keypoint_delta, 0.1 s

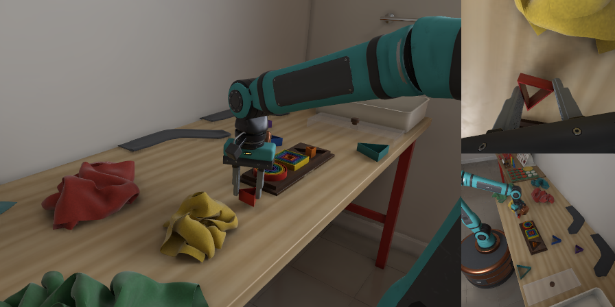R 51 423 769, 0 100 0, -97 0 24, 42. Camera 462, 1 39 92, 100 -3 0

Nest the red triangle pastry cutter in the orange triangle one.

R519477528495500499505501502
